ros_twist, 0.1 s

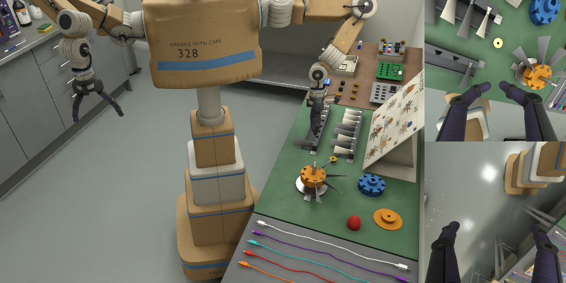R 270 -384 1168, 0 0 -100, 0 100 0, 126, tips 0 -74 146, 0 74 147. L 192 400 922, 22 -3 -98, 97 -10 22, 14, tips 0 15 146, 0 -15 147. Base. Camera 1265 -62 1809, -77 4 -63, 11 99 -8

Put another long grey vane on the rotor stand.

right_twist: {linear: {x: 0.003, y: -0.004, z: -0.002}, angular: {x: 0.00, y: 0.00, z: 0.00}}
right_gripper: {position: 0.126}
right_thumb: {thumb_x: 0.000, thumb_y: 0.000, thumb_z: 0.000}
right_index: {index_x: 0.000, index_y: 0.000, index_z: 0.000}
left_twist: {linear: {x: -0.141, y: 0.030, z: -0.160}, angular: {x: 0.07, y: -0.06, z: -0.93}}
left_gripper: {position: 0.014}
left_thumb: {thumb_x: 0.000, thumb_y: 0.000, thumb_z: 0.000}
left_index: {index_x: 0.000, index_y: 0.000, index_z: 0.000}
cmd_vel: {linear: {x: 0.000, y: 0.000}, angular: {z: 0.00}}
